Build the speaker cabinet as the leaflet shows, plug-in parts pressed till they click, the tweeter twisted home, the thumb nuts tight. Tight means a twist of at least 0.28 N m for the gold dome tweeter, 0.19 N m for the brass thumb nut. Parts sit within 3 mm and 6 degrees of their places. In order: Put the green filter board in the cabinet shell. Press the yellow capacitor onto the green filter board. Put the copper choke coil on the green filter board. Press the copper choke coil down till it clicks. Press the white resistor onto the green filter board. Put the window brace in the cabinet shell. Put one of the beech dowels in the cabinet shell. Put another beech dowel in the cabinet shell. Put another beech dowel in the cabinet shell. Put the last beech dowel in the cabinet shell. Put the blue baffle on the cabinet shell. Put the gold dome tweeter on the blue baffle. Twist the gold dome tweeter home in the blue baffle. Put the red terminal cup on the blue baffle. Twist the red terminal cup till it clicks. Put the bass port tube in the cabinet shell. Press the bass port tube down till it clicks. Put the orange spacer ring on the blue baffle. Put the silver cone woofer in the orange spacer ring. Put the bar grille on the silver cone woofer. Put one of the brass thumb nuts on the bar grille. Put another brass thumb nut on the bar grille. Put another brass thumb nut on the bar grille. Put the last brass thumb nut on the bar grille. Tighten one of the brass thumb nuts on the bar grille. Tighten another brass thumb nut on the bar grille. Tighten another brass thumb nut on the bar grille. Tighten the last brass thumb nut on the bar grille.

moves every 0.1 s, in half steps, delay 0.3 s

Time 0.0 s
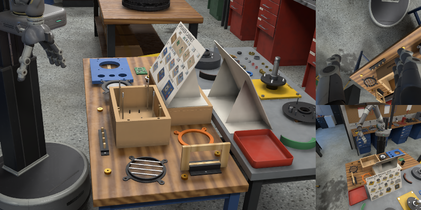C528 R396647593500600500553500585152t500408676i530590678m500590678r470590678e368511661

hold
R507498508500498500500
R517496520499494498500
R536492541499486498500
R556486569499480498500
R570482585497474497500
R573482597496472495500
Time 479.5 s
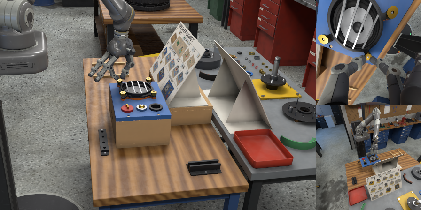C528 R467673645497600497424496435008t500483676i530624657m500514679r470624657e400535663

R498498501500386500500
R498500499500388500500
R499500498500388500500
R500500500502386499500
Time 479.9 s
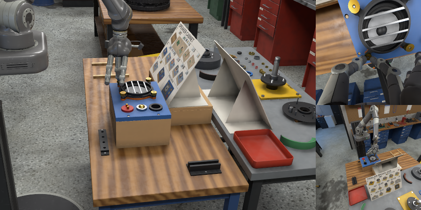C528 R467673645500600495503495400007t500484676i530624657m500514679r470624657e405527653

R499500498502386499500
R499500498500388500500
R499498498500388500500
R499500498500386500500
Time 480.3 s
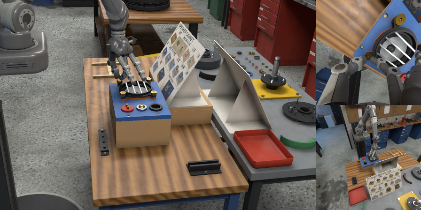C528 R467673645503600497579496439007t500484676i530624657m500514679r470624657e411520641

R501500498500386500500
R501500498500388500500
R500500500501388502500
R500500500501388502500
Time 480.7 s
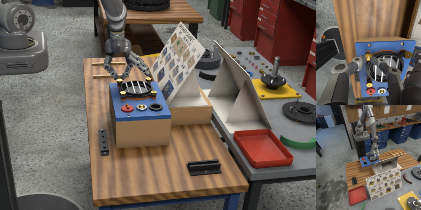C528 R467673645505600501597495523007t500484676i530624657m500514679r470624657e418517629

R502500499500388500500e526502463
R502500499500386500500
R502500499500386500500
R501500498500388500500
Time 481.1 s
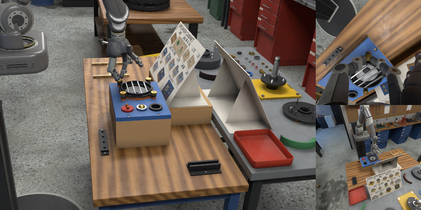C528 R467673645502600503554496584007t500484676i530624657m500514679r470624657e425516619

R500500500500388500500
R501500502501386502500
R502500501500386500500e521512473
R502500499500396500500
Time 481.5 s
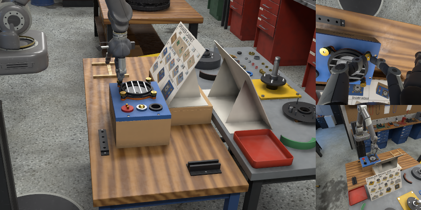C528 R467673644499600504459496591007t500484676i530624657m500514679r470624657e431517611

R498500501500436500500
hold
R500500500500498500500
R500500500
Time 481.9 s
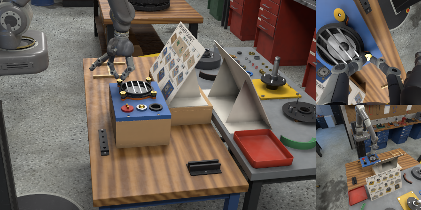C528 R467673644496600501404496529007t500484676i530624657m500514679r470624657e435520604

R500502500
R500510500
R500516500500510500500
R500510500500550500500
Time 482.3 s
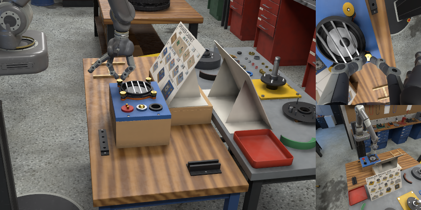C528 R467673645496600501402496519007t500484676i530624657m500514679r470624657e436520603

R500506500500594500500
R500506500500612500500
R499506498500616500500
R499506498500618500500t500500499
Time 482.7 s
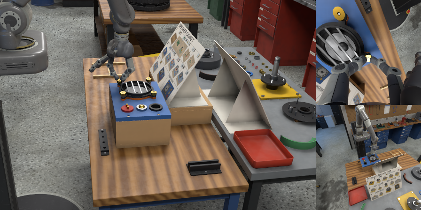C528 R467674644496600502410496544007t500484676i530624657m500514678r470624657e436520605

R500506500500618500500e476494545
R500506500500616500500
R499506498500616500500
R499506498498616501500
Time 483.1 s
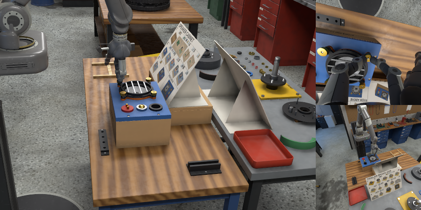C528 R467674644499600504478495597007t500484676i530624657m500514678r470624657e431518611

R499506498498618501500
R499506498500618500500
R498506499500616500500t500500501
R498506499498616501500
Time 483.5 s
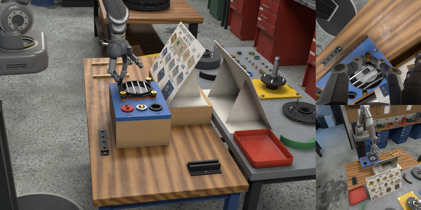C528 R467674645503600504562496579007t500484675i530624657m500514678r470624657e425517621

R498506499499618502500e465518565
R498508499499618502500
R499508498498616501500
R498508499498616501500m500499501
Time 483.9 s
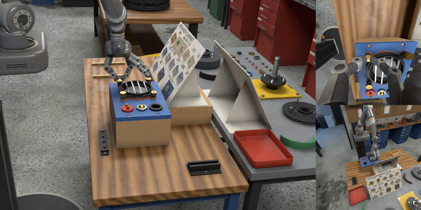C528 R467674645504600500600496501008t500484676i530624657m500515678r470624657e419518631

R498508499498616501500
R498508499500616500500
R498508499500616500500t500501500
R498508499501618502500
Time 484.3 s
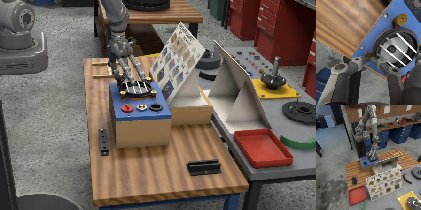C528 R467674645503600497564496423007t500484676i530624657m500514678r470624657e411522644

R498508501501618502500
R498508501499616502500m500501501
R498508501499616502500
R498508501500616500500
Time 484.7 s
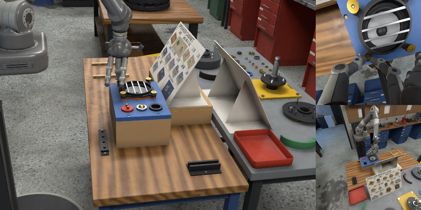C528 R467674644499600496480496402007t500483676i530624657m500513678r470624657e405529656

R498508501500608500500
R498500501500562500500
R498492501500504500500
R499490498500448500500m500501500
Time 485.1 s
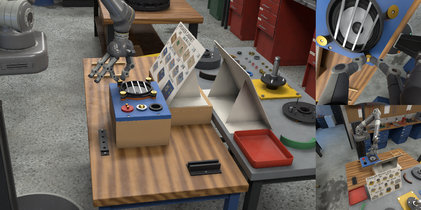C528 R467674645496600497417495444007t500484676i530624657m500514678r470624657e400538666

R499494498500406500500m500500499
R501498502500388500500
R501500502500386500500t500499500
R498500501500386500500
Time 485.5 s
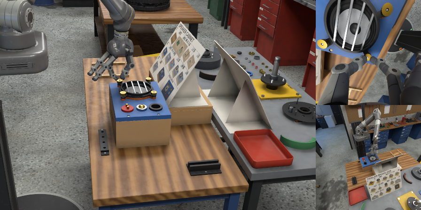C528 R467673644496600497418495444007t500484676i530624657m500514679r470624657e398539666

R498500499500386500500
R500498500500386500500
R500498500501386502500
R498500499501388502500
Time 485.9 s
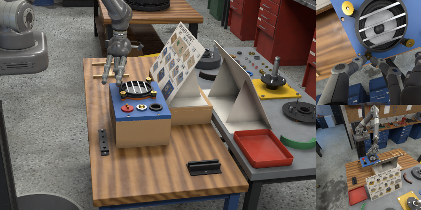C528 R467673645500600495492495400007t500484676i530624657m500514678r470624657e403529656

R499500498502388499500
R500500500502388499500
R499500498500386500500
R499500498500388500500
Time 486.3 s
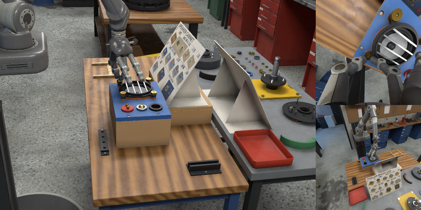C528 R467673645503600497572496431008t500483676i530624657m500514678r470624657e409522645

R499498498500388500500e528488454
R499498498500386500500
R499500498501386502500
R502500499501388502500
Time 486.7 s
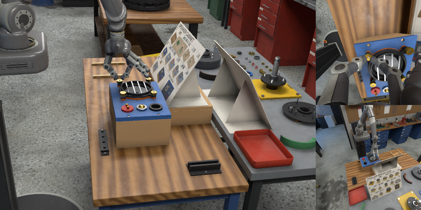C528 R467673645505600500599495511008t500483676i530624657m500514678r470624657e416518633

R504500499500388500500
R502500499500388500500
R500500500500388500500
R502500499500386500500
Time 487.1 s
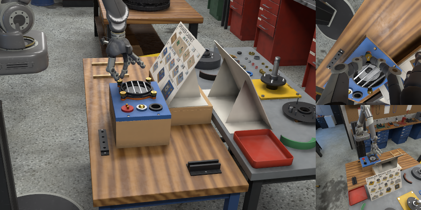C528 R467673644502600503554496584008t500483676i530624657m500514678r470624657e423516622

R502500499501386502500e525508465
R500502500501388502500
R500502500500388500500
R502500499500388500500
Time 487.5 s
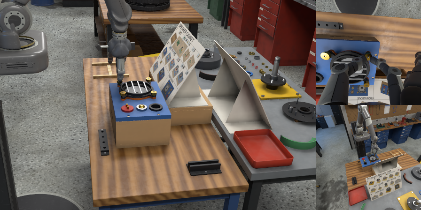C528 R467673644499600504469496595008t500483676i530624657m500514678r470624657e429517613

R500500500500394500500
R500500500500436500500
R500500500500480500500
hold
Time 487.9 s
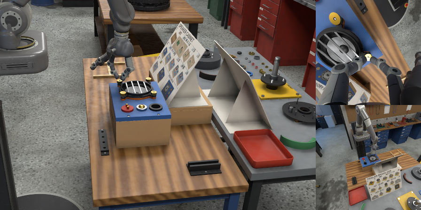C528 R467673644496600502412496547008t500483676i530624657m500514678r470624657e434519606

hold
R500512500
R500520500500508500500
R500516500500550500500
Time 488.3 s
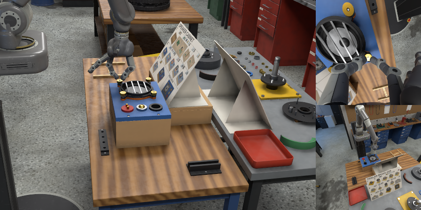C528 R467673644496600501402496519008t500483676i530624657m500514678r470624657e436520604

R500510500500594500500
R500510500500614500500m500499501
R500510500500618500500e479494540
R500510500500616500500e478496544
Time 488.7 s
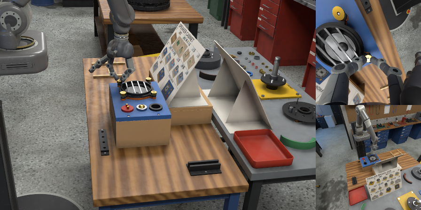C528 R467675644496600501406496535008t500484676i530624657m500515677r470624657e436521606

R500510500500616500500e480498544
R499510498500616500500e478500544
R499510498500616500500m500499502
R499510498498618501500
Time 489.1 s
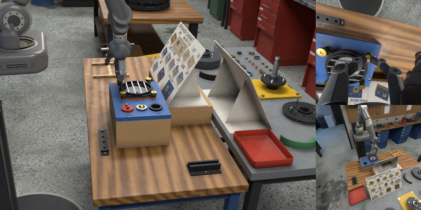C528 R467675645499600504478496597007t500484676i530624657m500514677r470624657e431518613

R499512498498618501500
R499512498498616501500
R497512497499616502500t500501500
R497512497499616502500
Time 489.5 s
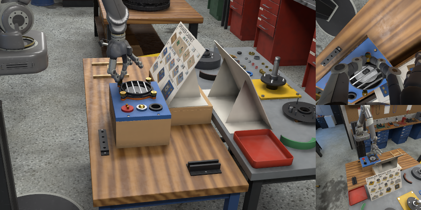C528 R467675645503600504562495578007t500483676i530624657m500514678r470624657e425518622

R497512497498618501500m500500501
R498514499498618501500
R496514499499616502500
R496512499499616502500e468532568
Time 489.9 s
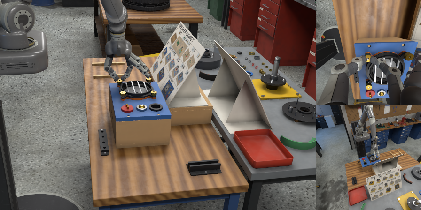C528 R467675645504600501600496501007t500483676i530624657m500514678r470624657e418519633

R496512499499616502500e468536568
R496514499498616501500
R496514499501618502500
R496512499501618502500
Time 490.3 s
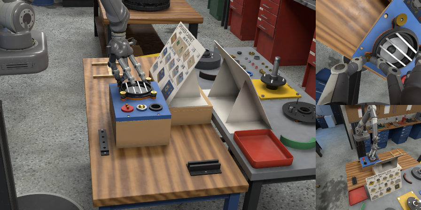C528 R468675645503600497564496423007t500483676i530624657m500514678r470624657e411523645

R496514501501616502500t500501500m500501501
R498514501501616502500
R498512501501618502500
R500514500498618501500
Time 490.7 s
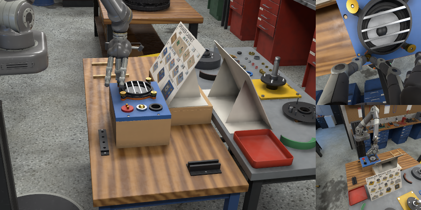C528 R467675644499600496480496402007t500484676i530624657m500514678r470624657e404530657

R500514500498608501500
R498512501501566502500m500500502
R498514501501524502500
hold
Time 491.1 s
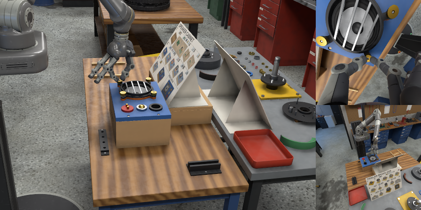C528 R467675644497600497417496445006t500484675i530624657m500514678r470624657e399540667

hold
R499500502t500495501m500505501
R498490501500498500500t500485501m500515501
R500490500500488500500t500484501
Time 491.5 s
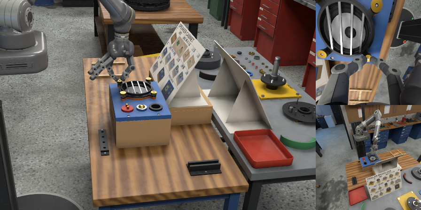C528 R467674644496600498404495471006t500484675i530624657m500514678r470624657e398543670

R500494500500470500500t500490500m500508499
R500498500501442502500t500497499
R500500500499418502500m500499499
R499502498499404502500
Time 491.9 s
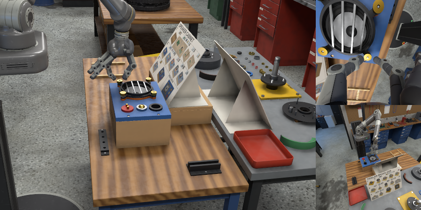C528 R467673645496600498407495464031t500472677i530624657m500526679r470624657e397542669

R499502498498400501500
R500500500498410501500
R498500501496428501500e503484482
R498502501498452501500
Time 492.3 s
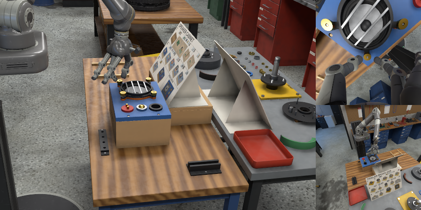C528 R467673644496600494448493415031t500472676i530624657m500526678r470624657e400536663

R500504500498472501500
R499510498500486500500
R499516498
R500518500
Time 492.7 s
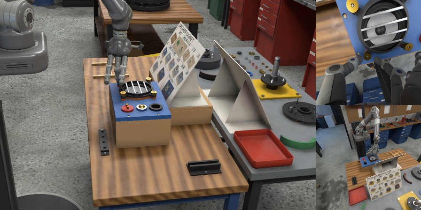C528 R467673644499600491494491401031t500472676i530624657m500526678r470624657e402531659

R501518502
hold
R499504498
R499500498
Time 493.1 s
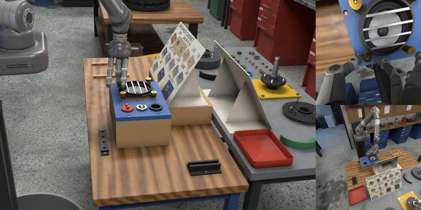C528 R467676644499600491498491400031t500472676i530624657m500526678r470624657e404532659

hold
Rt500504500m500496500
Rm500495500
Rt500504500m500495500
Rt500499500m500495500
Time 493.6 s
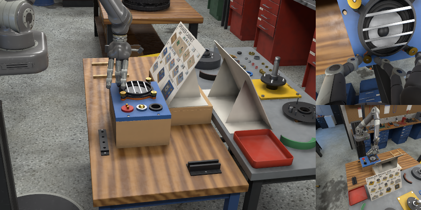C528 R467678644499600491497491400031t500472676i530624657m500526678r470624657e405533659

Rt500499500m500495500
Rm500495500
Rt500506498i500499501m500491496r500499500
Rt500521492i500497503m500471486r500495504
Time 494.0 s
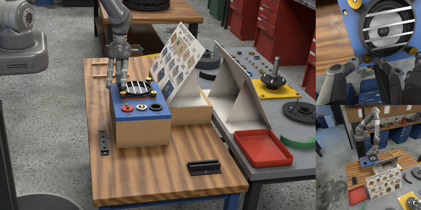C528 R467678644499600491497491400024t500474676i530624657m500521678r470624657e405533659

Rt500533485i500494505m500455472r500493506
Rt500536482i500492506m500451467r500492506
R500498500500504500500i500492506m500451467r500492506
R502498499500522500500i500492506r500492506
R502498499500540500500i500492505m500450467r500492505
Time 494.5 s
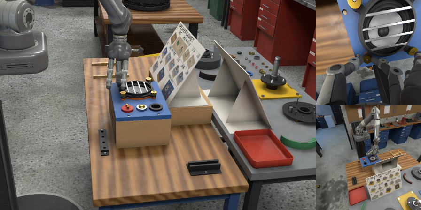C528 R467678644499600491497491400018t500476675i530622659m500517677r470621660e405533659

R502498499499548498500i500492505r500492505
R504498499499548498500i500492505m500451467r500492505
R506498498500530500500i500493504r500492505
R505498496500512500500i500493504r500492505
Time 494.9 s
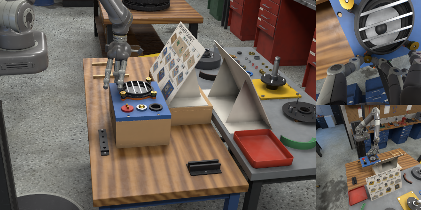C528 R466678644498600492482491402016t500477675i530612666m500516677r470611667e404535661

Ri500493504r500492504
hold
Rt500526488m500461477r500498501
Rt500509497i500501499m500485494r500502499
